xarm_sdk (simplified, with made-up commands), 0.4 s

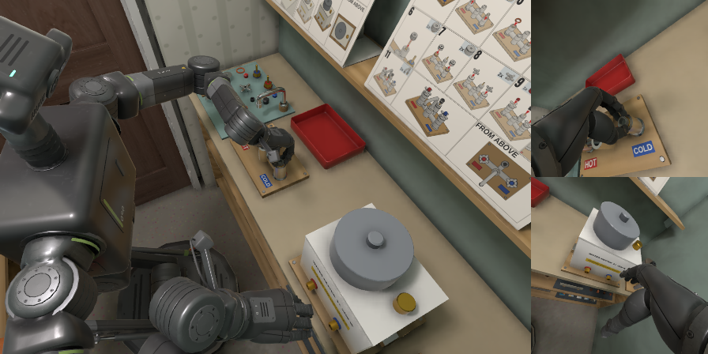R 362 -294 236, 0 0 -100, 100 0 0, 96, tips 15 -12 123, 21 106 124, 4 106 125, -13 107 122, -28 104 102. L 474 153 94, 0 0 -100, -91 -42 0, 14, tips 14 -30 125, 24 -60 126, 6 -59 126, -10 -43 56, -22 -42 51. Base. Camera 347 -406 834, 8 56 -82, 99 -17 -2
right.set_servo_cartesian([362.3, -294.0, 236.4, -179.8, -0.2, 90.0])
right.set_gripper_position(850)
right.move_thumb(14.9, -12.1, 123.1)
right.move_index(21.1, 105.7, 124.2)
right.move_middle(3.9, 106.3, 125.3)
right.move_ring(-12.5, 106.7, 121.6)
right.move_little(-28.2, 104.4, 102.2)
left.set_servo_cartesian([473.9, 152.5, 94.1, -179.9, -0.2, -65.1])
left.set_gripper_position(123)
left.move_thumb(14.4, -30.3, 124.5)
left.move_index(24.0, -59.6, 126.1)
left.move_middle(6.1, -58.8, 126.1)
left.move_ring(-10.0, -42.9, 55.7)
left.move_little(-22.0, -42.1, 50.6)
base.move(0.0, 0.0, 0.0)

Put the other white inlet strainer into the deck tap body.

right.set_servo_cartesian([362.3, -294.0, 236.5, -179.8, -0.2, 90.0])
right.move_thumb(14.9, -12.0, 123.1)
left.set_servo_cartesian([473.7, 152.9, 92.5, -179.9, -0.1, -65.6])
left.set_gripper_position(182)
left.move_thumb(14.3, -26.8, 124.8)
left.move_index(23.8, -62.8, 125.3)
left.move_middle(6.1, -63.1, 126.6)
left.move_ring(-10.2, -43.1, 55.6)
left.move_little(-21.4, -41.7, 50.9)
